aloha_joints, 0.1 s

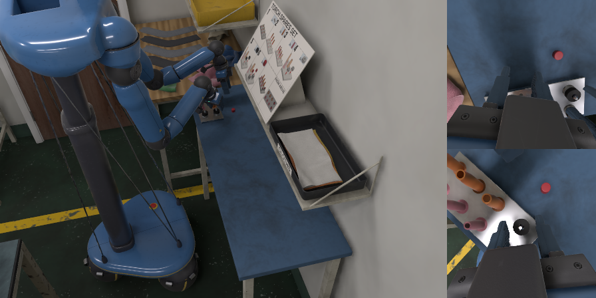R joints -36 7 101 5 -78 -9, 479 99 64, 36 36 -86, 71 -70 0, 44. L joints 0 18 95 5 -103 -27, 570 192 80, 17 -9 -98, -49 -87 0, 37. Torso joints 702. Base. Camera 18 -1366 1196, 23 70 -68, 94 -35 -4
[-0.007, 0.306, 1.659, 0.092, -1.795, -0.475, 0.40, -0.633, 0.129, 1.765, 0.080, -1.369, -0.150, 0.47, 0.702, 0.000, 0.000, 0.000]

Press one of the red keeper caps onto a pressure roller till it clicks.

[-0.012, 0.305, 1.657, 0.091, -1.791, -0.470, 0.40, -0.573, 0.084, 1.849, 0.099, -1.405, -0.173, 0.47, 0.702, 0.000, 0.000, 0.000]
